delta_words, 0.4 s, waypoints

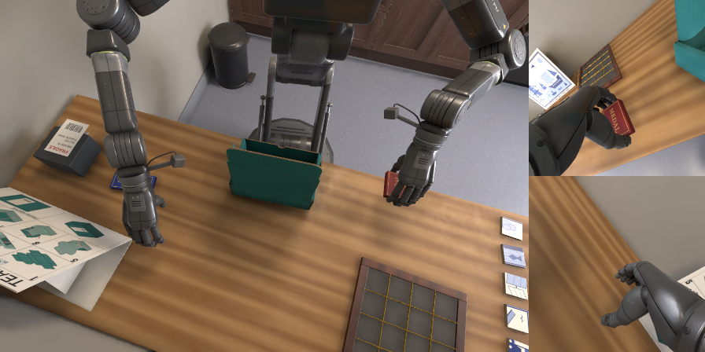R -260 695 181, 0 100 0, 6 0 -100, 80, tips 15 -1 125, 21 95 126, 4 94 125, -12 95 121, -27 96 106. L 353 670 280, -1 100 1, 25 0 97, 70, tips 15 -6 125, 20 -92 126, 4 -91 125, -12 -92 121, -27 -89 109. Base. Camera 1590, 1 91 41, 100 -1 0

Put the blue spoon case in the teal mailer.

R left 3 up 1 away 4 tipaway 0t500500500i500501499m500499500r500501500l500500500 L left 3 up 3 away 4 tipaway 0 close 15t499483499i499506501m500508500r500502500l500500500 B461479402
